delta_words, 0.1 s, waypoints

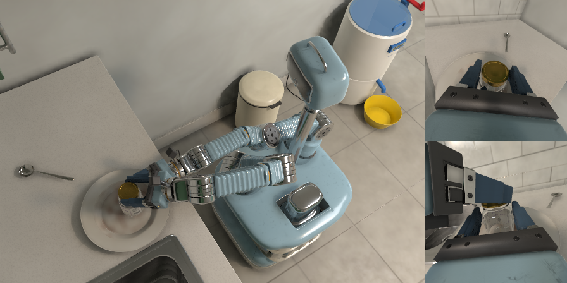R -200 1103 495, -82 -10 -57, -57 1 82, 67. L -212 1069 482, -92 37 13, 14 -1 99, 62. Camera 2098, 2 85 52, 100 -2 0

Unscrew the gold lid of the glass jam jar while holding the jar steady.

R near 1 tipaway 0 close 10 L right 0 ccw 2 open 5
